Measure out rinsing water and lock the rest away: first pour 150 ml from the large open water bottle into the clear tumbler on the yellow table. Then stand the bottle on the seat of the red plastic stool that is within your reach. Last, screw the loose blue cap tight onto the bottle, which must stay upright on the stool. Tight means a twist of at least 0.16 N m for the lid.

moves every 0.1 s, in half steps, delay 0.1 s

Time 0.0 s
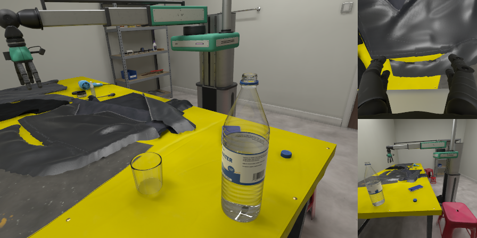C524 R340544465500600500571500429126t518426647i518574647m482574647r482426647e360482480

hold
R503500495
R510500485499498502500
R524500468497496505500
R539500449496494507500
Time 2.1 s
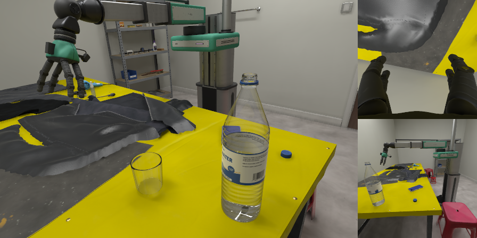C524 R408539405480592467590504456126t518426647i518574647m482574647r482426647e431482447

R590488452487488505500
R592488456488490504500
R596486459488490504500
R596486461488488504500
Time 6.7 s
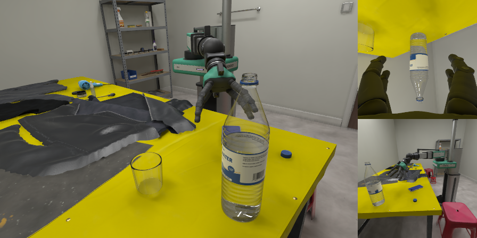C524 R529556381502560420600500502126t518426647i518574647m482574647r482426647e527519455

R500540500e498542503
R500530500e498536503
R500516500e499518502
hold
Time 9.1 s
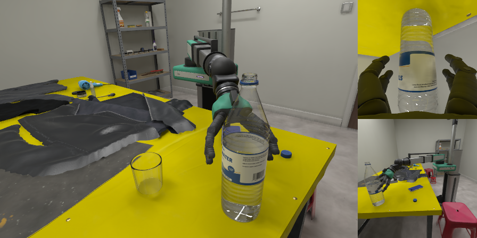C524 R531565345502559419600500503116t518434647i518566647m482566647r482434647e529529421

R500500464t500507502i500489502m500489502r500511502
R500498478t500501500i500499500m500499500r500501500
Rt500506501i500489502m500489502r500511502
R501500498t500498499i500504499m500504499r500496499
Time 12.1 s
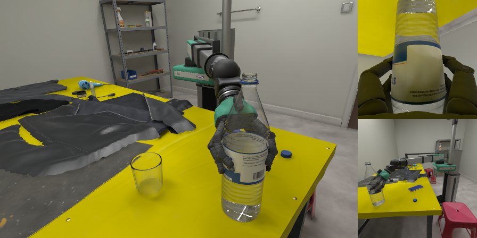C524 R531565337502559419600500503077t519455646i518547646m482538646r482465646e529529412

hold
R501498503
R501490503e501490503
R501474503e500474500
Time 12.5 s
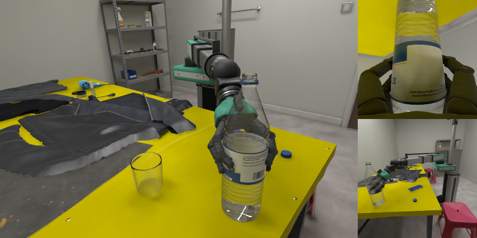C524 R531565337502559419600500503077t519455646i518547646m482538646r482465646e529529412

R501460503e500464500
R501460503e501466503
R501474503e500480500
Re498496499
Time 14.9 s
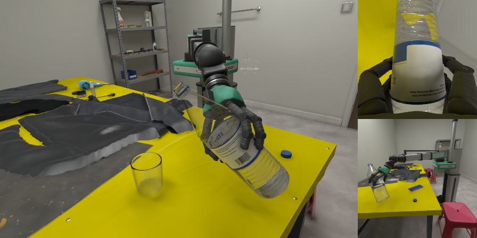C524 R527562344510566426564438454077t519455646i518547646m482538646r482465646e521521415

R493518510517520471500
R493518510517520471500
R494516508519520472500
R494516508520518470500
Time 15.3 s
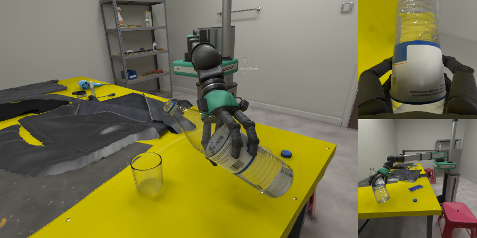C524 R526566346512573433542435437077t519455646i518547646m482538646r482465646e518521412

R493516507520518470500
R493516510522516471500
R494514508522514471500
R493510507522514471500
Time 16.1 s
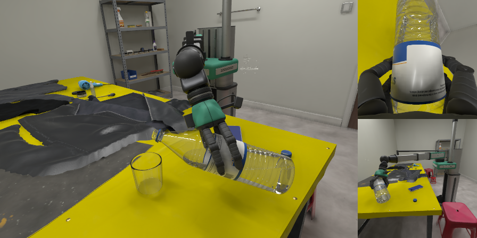C524 R523573349530584455500453412077t518455646i518547646m482538646r482465646e507521401

R494498506516506480500
R495496504513504485500
R498496503511504488500
R498496503507502490500
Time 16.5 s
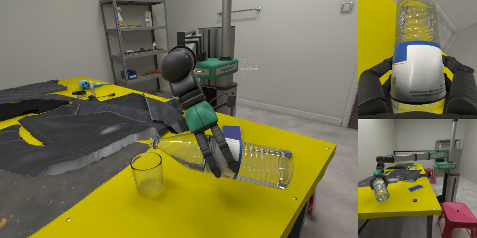C524 R523573350539585464489466407077t518455646i518547646m482538646r482465646e501521397

hold
R498496503501500496500
hold
Rt500540490i500446483m500450479r500548479
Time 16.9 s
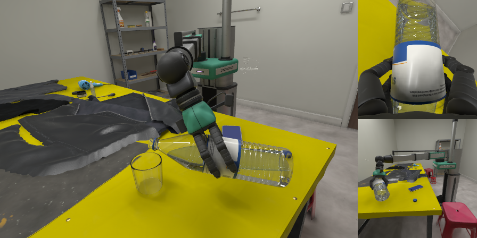C524 R522573350542584467487470406077t518455646i518547646m482538646r482465646e499521395

hold
hold
hold
hold
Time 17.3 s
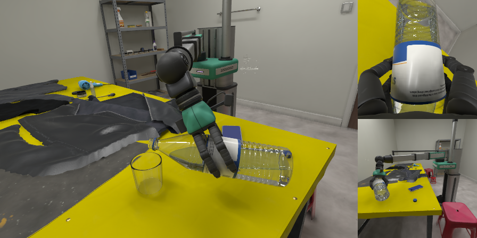C524 R522573350542584467487470406076t519455646i518547646m482538646r482465646e499521395

hold
hold
hold
hold
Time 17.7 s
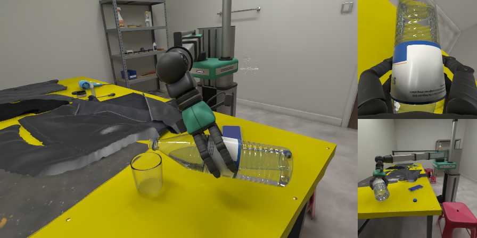C524 R522573350542584467487470406076t519455646i518547646m482538646r482465646e499521395

hold
R502492501497500493500
R502488501498500489500
R499486502497500486500
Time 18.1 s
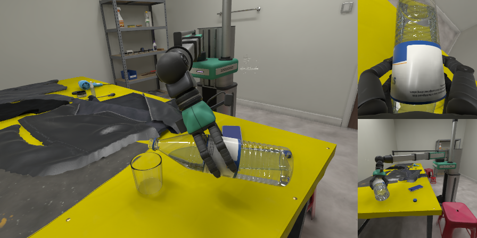C524 R523573350544584466486469406076t519455646i518547646m482538646r482465646e499521395

R500486500497500486500
R502486501498500489500
R501486503498500492500
R501486503498500492500
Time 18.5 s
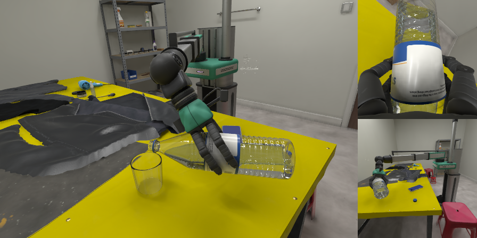C524 R523570350550579465484469406076t519455646i518547646m482538646r482465646e495521396

R501488503498500492500
R499492502
R499494502498500496500
hold
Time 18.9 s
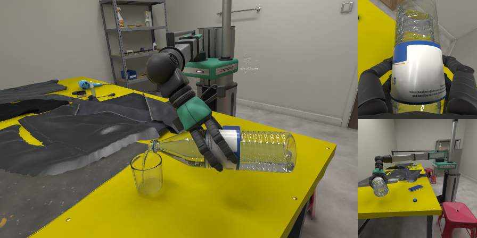C524 R523568350554576465482469406076t519455646i518547646m482538646r482465646e494521396

hold
hold
hold
R499496502
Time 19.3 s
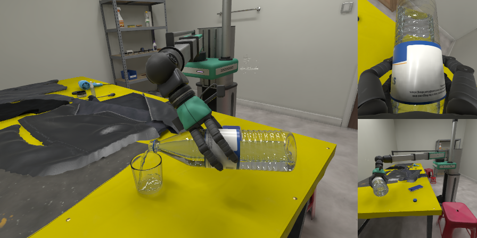C524 R524568350555576464482469407076t519455646i518547646m482538646r482465646e493521397

hold
R499496502501500498500
hold
hold
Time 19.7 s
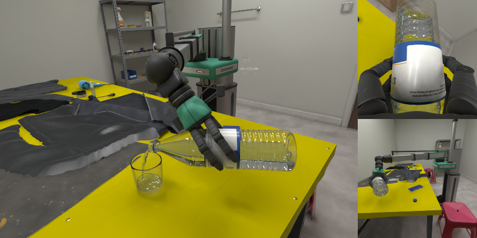C524 R524568350555575464482469407076t519455646i518547646m482538646r482465646e493521396

hold
hold
R498496503498500499500
hold
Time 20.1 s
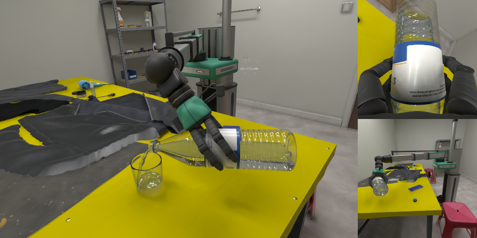C524 R524568350555575465482469407076t519455646i518547646m482538646r482465646e493521396

hold
hold
hold
hold
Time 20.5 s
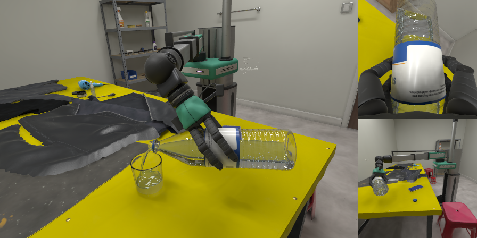C524 R523567350556575464482469407076t519455646i518547646m482538646r482465646e493521397

hold
hold
hold
hold
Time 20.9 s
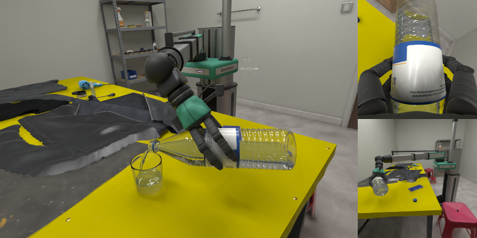C524 R523567350556575464482469407076t519455646i518547646m482538646r482465646e493521397

hold
hold
hold
hold
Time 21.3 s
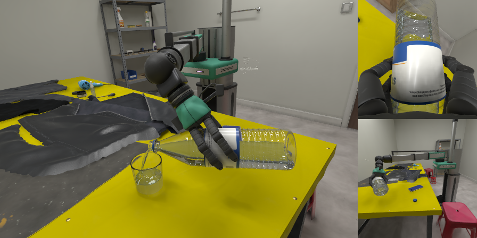C524 R523567350556575464482469407076t519455646i518547646m482538646r482465646e493521397

hold
hold
hold
hold
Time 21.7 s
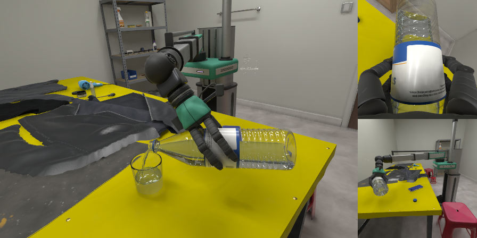C524 R523567350556575464482469407076t519455646i518547646m482538646r482465646e493521397

hold
hold
hold
hold
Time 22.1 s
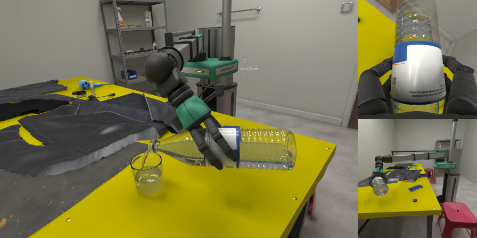C524 R523567350556575464482469407076t519455646i518547646m482538646r482465646e493521397

hold
hold
hold
R501500503502500501500
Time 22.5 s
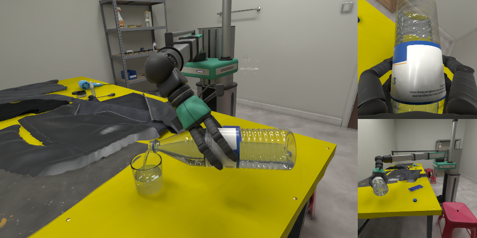C524 R523567350556575464482469407076t519455646i518547646m482538646r482465646e493521397

R499510502503500509500
R499520502503500517500
R496522502505500521500
R496520502505500521500
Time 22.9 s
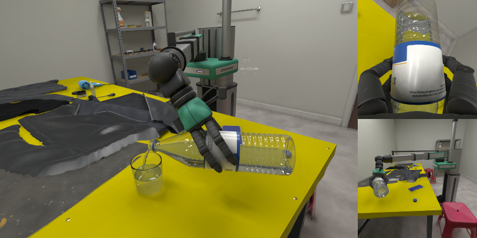C524 R523570350550579465484469406076t519455646i518547646m482538646r482465646e495521396

R498512503503500514500
R499504502
hold
R499498502
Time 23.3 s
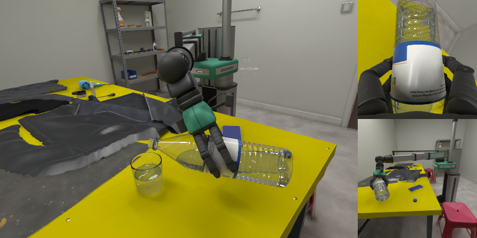C524 R522573350541585467487470406076t519455646i518547646m482538646r482465646e500521395

hold
hold
hold
hold
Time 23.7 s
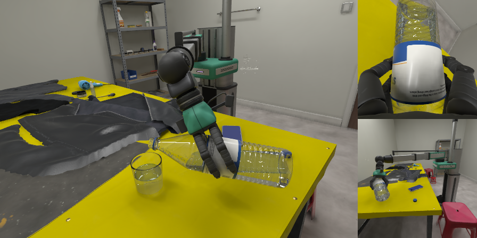C524 R522574350541585467487470406076t519455646i518547646m482538646r482465646e500521395

hold
hold
hold
hold
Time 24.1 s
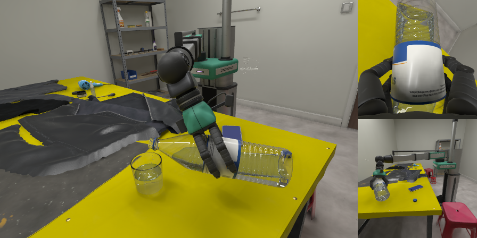C524 R522574350541585467487470406076t519455646i518547646m482538646r482465646e500521395

hold
hold
hold
hold
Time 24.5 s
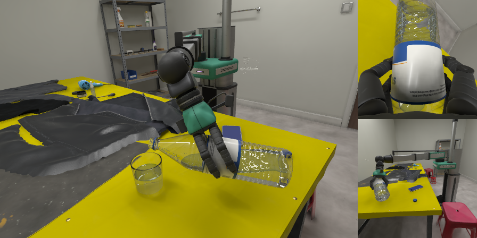C524 R522574350541585467487470406076t519455646i518547646m482538646r482465646e500521395

hold
hold
hold
hold
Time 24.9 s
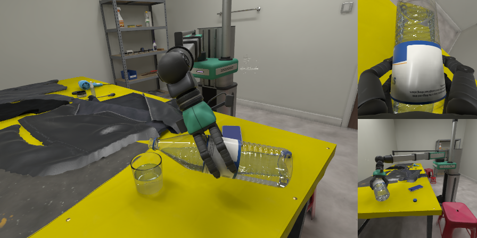C524 R522574350541585467487470406076t519455646i518547646m482538646r482465646e500521395

hold
hold
hold
hold
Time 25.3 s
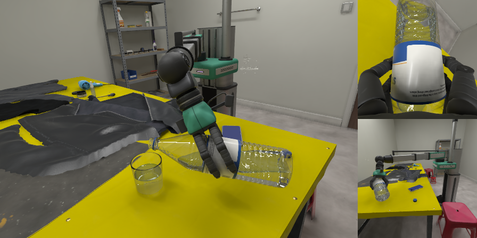C524 R522574350541585467487470406076t519455646i518547646m482538646r482465646e500521395

hold
hold
hold
hold
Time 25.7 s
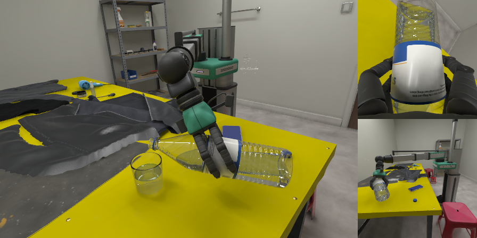C524 R522574350541585467487470406076t519455646i518547646m482538646r482465646e500521395

hold
hold
hold
hold
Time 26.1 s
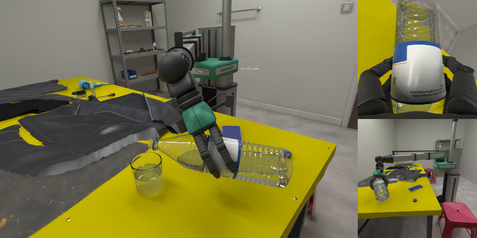C524 R522574350541585467487470406076t519455646i518547646m482538646r482465646e500521395

hold
hold
hold
hold
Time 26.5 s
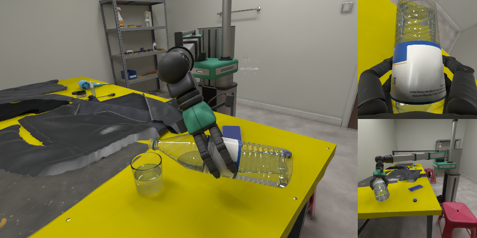C524 R522574350541585467487470406076t519455646i518547646m482538646r482465646e500521395

hold
hold
hold
hold
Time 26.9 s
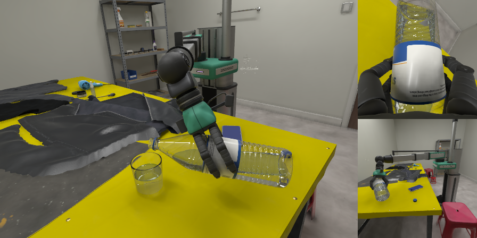C524 R522574350541585467487470406076t519455646i518547646m482538646r482465646e500521395

hold
R503498507497498501500
R505498513493496503500
R512498525489492509500
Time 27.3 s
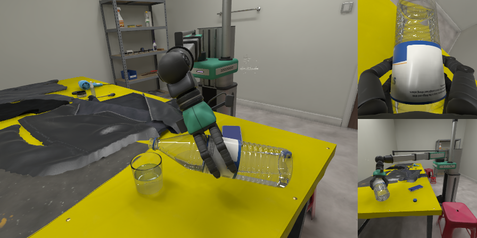C524 R523574350541585467488469406076t519455646i518547646m482538646r482465646e500521396

R517498536484488513500
R524494543480484518500
R528492548477482520500
R531492547477480520500
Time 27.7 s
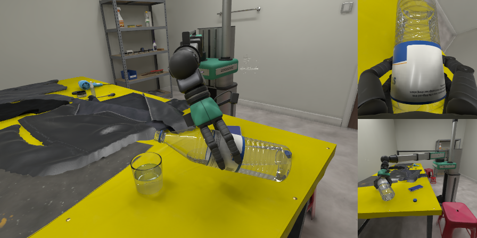C524 R526574357535585460500458409076t519455646i518547646m482538646r482465646e507521407

R531490547478480519500
R533488547476478518500
R535486548477478516500
R538486547479476517500
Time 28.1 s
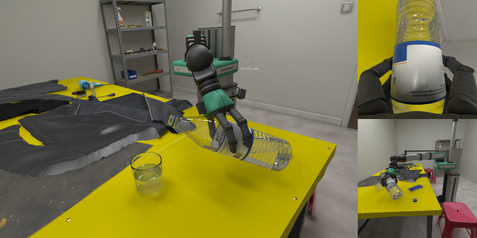C524 R533572367529582450522444420076t519455646i518547646m482538646r482465646e516521423

R539484546480476515500
R541482547480476515500
R542482548480474515500
R544482549481474514500
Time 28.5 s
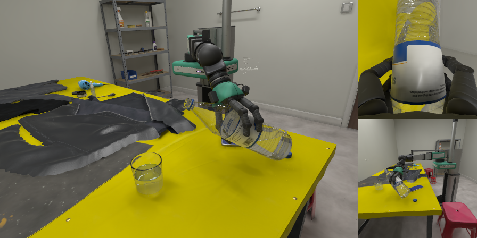C524 R541569377527577442544436437076t519455646i518547646m482538646r482465646e524521438

R546484550481474514500
R549484553481474514500
R547484551481472514500
R549484553484472513500
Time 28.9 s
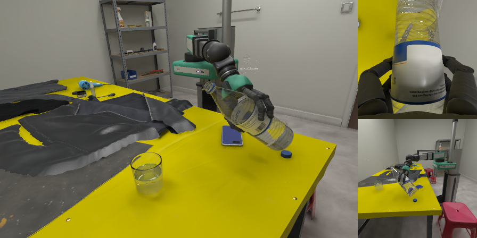C524 R551565388530571436564435458076t519455646i518547646m482538646r482465646e531521452

R551486554484472513500
R551486554484472513500
R552486555484470513500
R553488558484470513500
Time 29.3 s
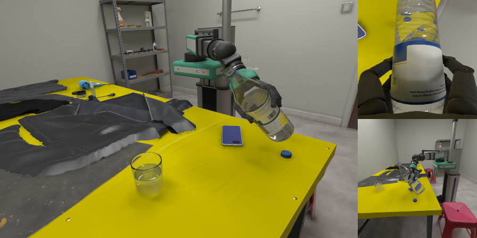C524 R563562400536566434578440482076t519455646i518547646m482538646r482465646e538521465

R551490556484470513500
R550490558485470514500
R552492559485470514500
R553494560487470513500
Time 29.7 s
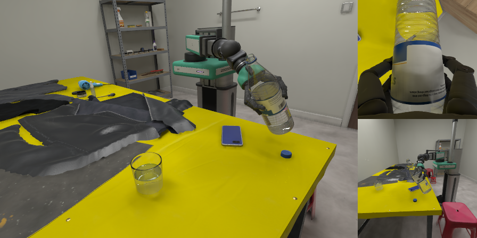C524 R574560412543562435586450509076t519455646i518547646m482538646r482465646e543521477

R552496559487470513500
R551496561487470513500
R549498562485470514500
R549498562485468514500
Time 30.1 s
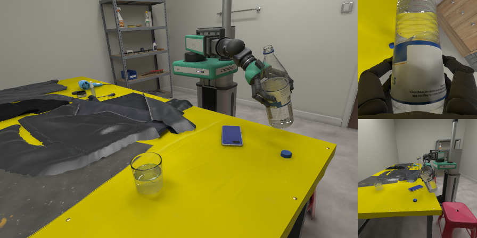C524 R586558426551560438586462534076t519455646i518547646m482538646r482465646e549521488

R551500561487468515500
R551500561487470515500
R551500561487470515500
R551500561485470514500
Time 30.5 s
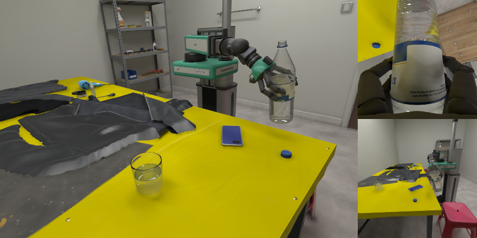C524 R597559440557560444579478558076t519455646i518547646m482538646r482465646e555522498

R552500562485470514500
R556500564487468513500
R562500566488468511500
R567500572493470507500
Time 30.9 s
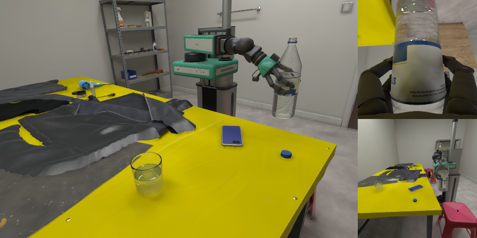C524 R609559454563560451564494576076t519455646i518547646m482538646r482465646e561522507

R571500577498470503500
R570500579500470500500
R570500579501468498500
R567500579500468500500
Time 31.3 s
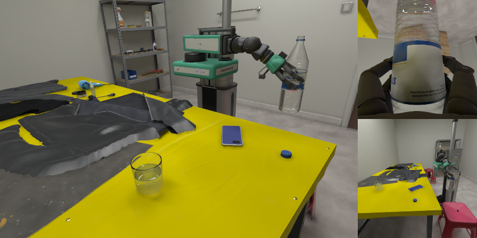C524 R625559471571560464545500589076t519455646i518547646m482538646r482465646e569522516

R564500577502470501500
R555500571503474499500
R547500563501476498500
R536500551500480500500
